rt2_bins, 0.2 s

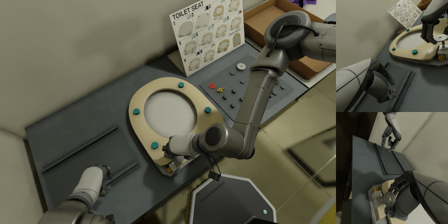R 404 137 82, 0 0 -100, 71 70 0, 37, tips 14 23 134, 26 76 135, 7 76 135, -12 46 60. L 464 384 105, 0 0 -100, -87 50 0, 5, tips 16 -35 135, 17 -65 135, 7 -47 81, -11 -43 71. Base. Camera 295 226 711, 40 -22 -89, -56 -83 -4

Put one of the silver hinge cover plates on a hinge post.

0 121 134 126 129 126 128 202 128 126 129 128 129 128 128 129 128 128 128 128 128 128 128 128 128 128 243 128 128 128 128 128 128 128 128 128 128 128 128 128 128 128
